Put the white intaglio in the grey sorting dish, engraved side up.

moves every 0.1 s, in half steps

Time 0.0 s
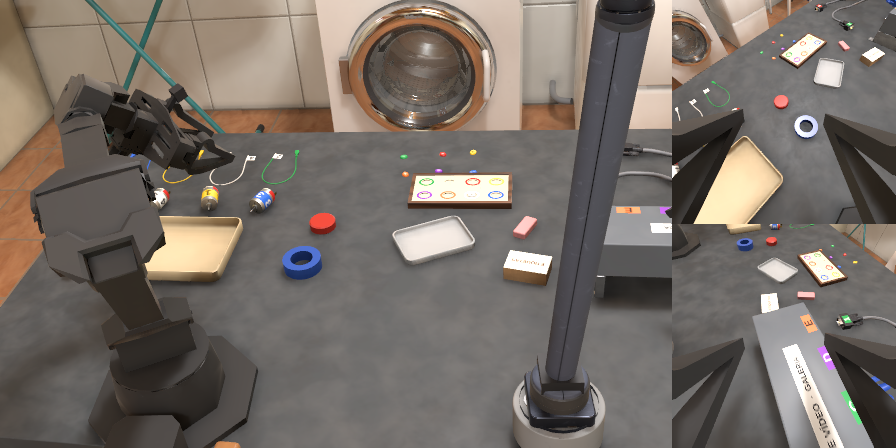C536 R586654456431561540543490590066 L443636487560566546558503419066

R496488504502500504460 L500490504503500501464
R485480514502500504460 L512490510503504501500
R471470530501498502460 L528490520502508504500
R444458553500496500460 L559494533503516505500
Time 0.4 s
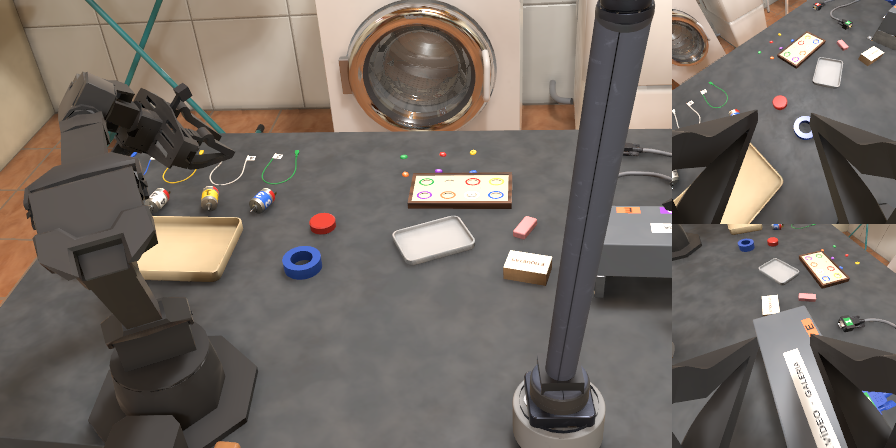C536 R583653457431562538542491590038 L445636488560567544556503417039

R421450573499494498500 L589500543503524510500
R406448585496494497500 L610508550501530511500
R401452592495492498500 L622512555501532511500
R401456597494492496500 L624516559501532511500
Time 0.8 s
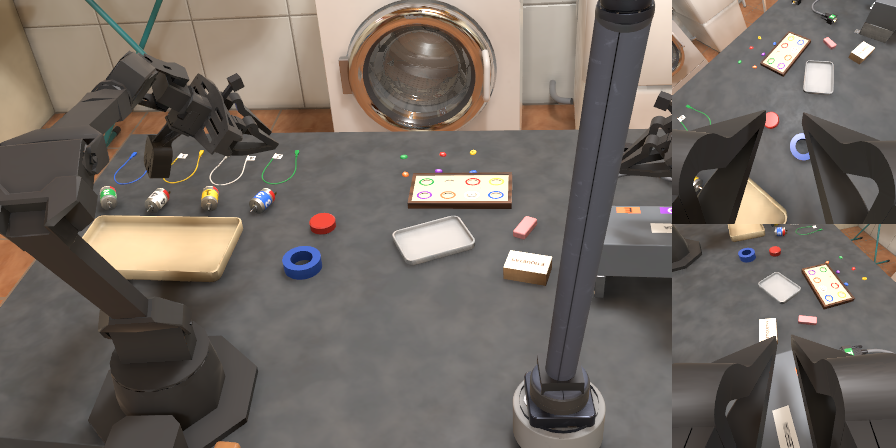C536 R569648469432565533538493592012 L462640495562571532542504409030

R403460600496492496500 L623520561503530510500
R405466606496492496500 L623524561503530510500
R410472610496492496500 L623526561500528509500
R416482618495492494500 L623530557500530509500
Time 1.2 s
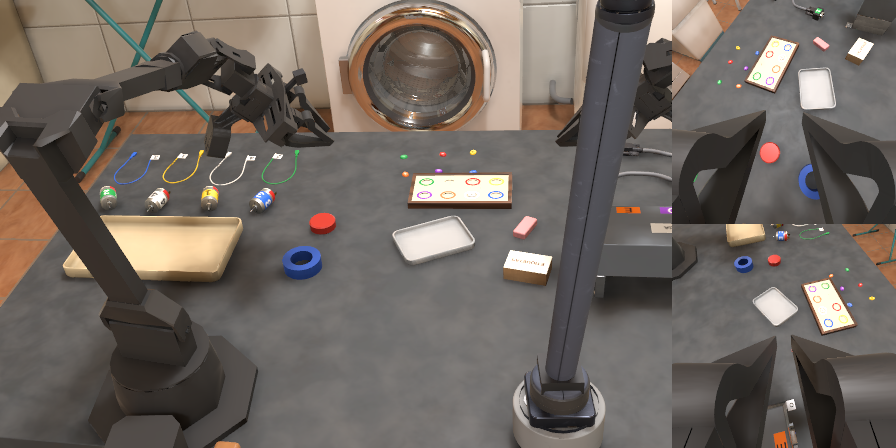C536 R555646485433570526532495595012 L481646503562576520525505403030

R424492621495492494500 L624534554500532509500
R434506623496492491500 L621538553500534509500
R443518623496494491500 L621540553500534509500
R453532620497494490500 L618544553501534511500
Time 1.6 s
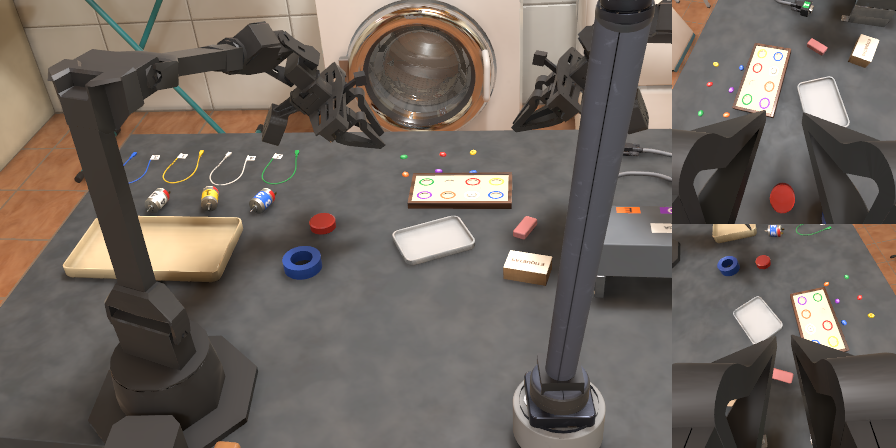C536 R544651503437575519527498596012 L500655511560580507508503400030

R464544615497494490500 L617546551503536510500
R475558606497494490500 L615550547501538511500
R486570597499494489500 L613554546500538509500
R496572581500496491500 L599554542501530506500
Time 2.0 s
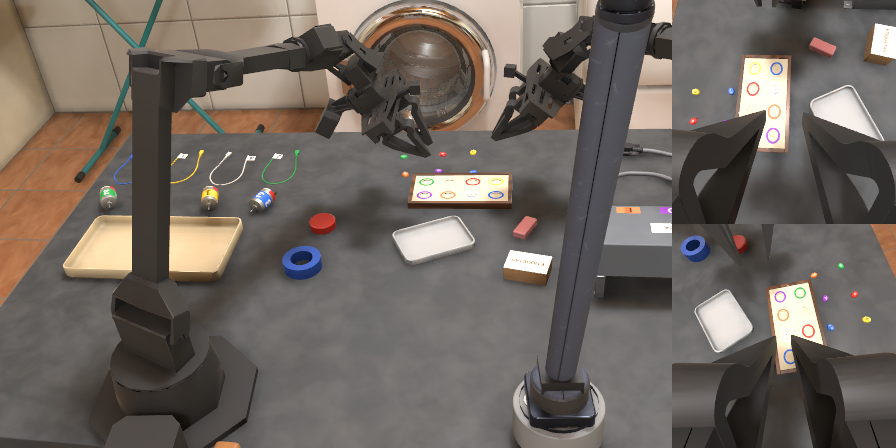C536 R540665518443581514523500597012 L517666518554584494488500401030

R497564562 L583550537501518502500
R500550540502498499500 L564538528504508498500
R502540521500500500500 L545526522
R501522511501500502500 L530510514506502495500
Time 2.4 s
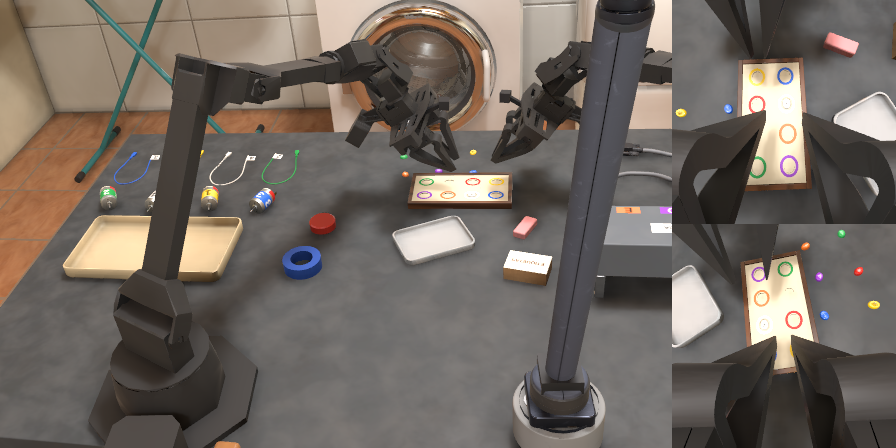C536 R541678523446583511522501597012 L525675522552585490483499401030

R500502509 L521496510
R499490507
hold
hold
R500484504504500503500 L513482503504500496484
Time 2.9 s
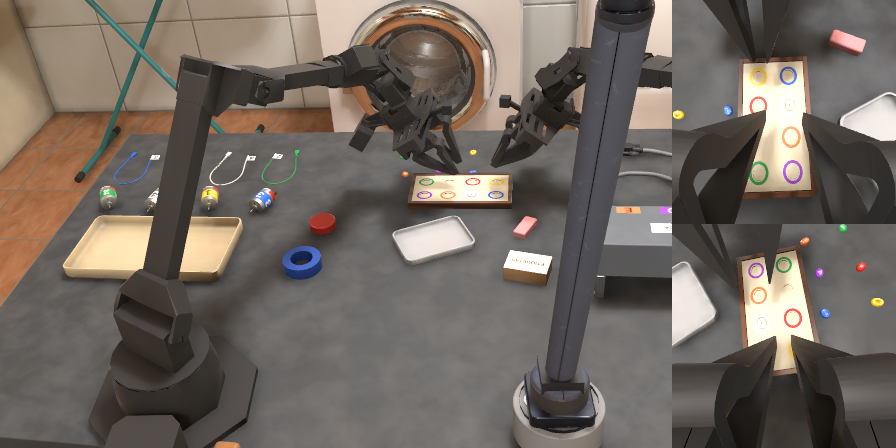C536 R541679523445583512522501597012 L526677522552585491483500402030

R503484496511494499500 L516496496497494499500
R503488487518486495500 L520514486491488500500
R502502486516486496500 L524522481487486502500
R494508487511490499500 L525522483491486500500
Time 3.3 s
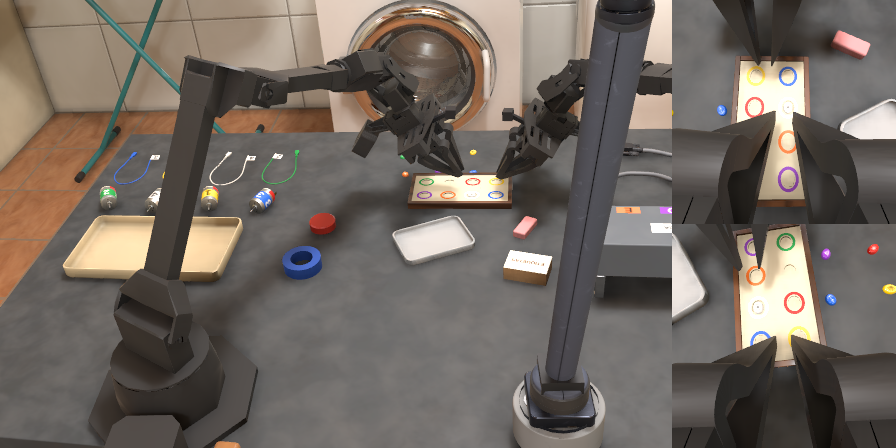C536 R543685522449585512518497598012 L527680521552585490488496401014

R490504494506496504500 L529518490
R491502500 L531512500503496496500
R498518496500500500500 L527506504504500496500
R504538491496498496500 L523494506
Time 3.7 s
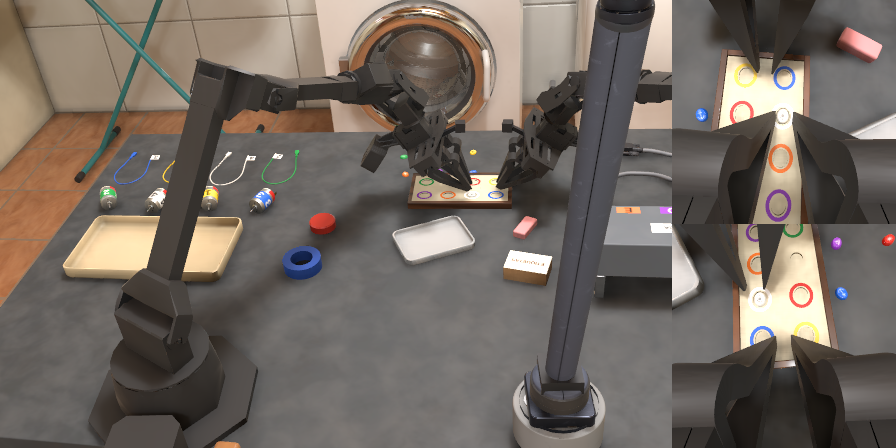C536 R542689521448585512516496599012 L530685519551585489491493401014

R512552483491498491500
R516570479489496487500
R517572476
R517574476489496487500
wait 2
L515486504
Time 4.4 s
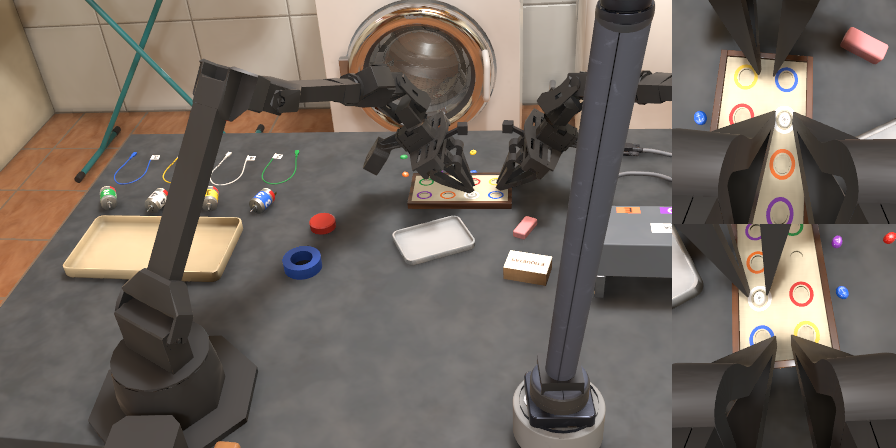C536 R542689521448585512516496599012 L531686520552585490492493401014

L518494500
L517498498503502496500
L513500496
L509502496501502497500
